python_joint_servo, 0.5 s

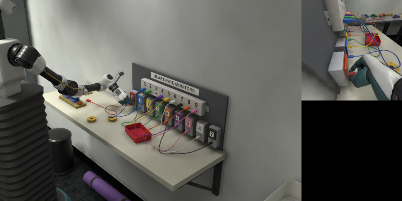R joints 38 7 42 -45 -78 147, 577 -450 917, 51 -36 -78, -61 -79 -4, 0, tips 11 40 122, 16 59 126, 6 45 63, -10 43 56, -22 42 51. Torso joints 444. Base. Camera -1085 -1590 1829, 79 47 -41, 51 -86 1
arm.servo_j([0.663, 0.117, 0.741, -0.793, -1.357, 2.563])
arm.gripper.move(0.000)
arm.move_thumb(0.011, 0.040, 0.122)
arm.move_index(0.016, 0.059, 0.126)
arm.move_middle(0.006, 0.045, 0.063)
arm.move_ring(-0.010, 0.043, 0.056)
arm.move_little(-0.022, 0.042, 0.051)
torso.move(0.444)
base.move(0.000, 0.000, 0.000)

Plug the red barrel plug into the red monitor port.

arm.servo_j([0.584, 0.146, 0.912, -0.715, -1.333, 2.305])
arm.move_thumb(0.019, 0.067, 0.109)
arm.move_index(0.023, 0.026, 0.109)
arm.move_middle(0.006, 0.045, 0.062)
arm.move_ring(-0.011, 0.043, 0.056)
base.move(0.000, 0.000, 0.001)
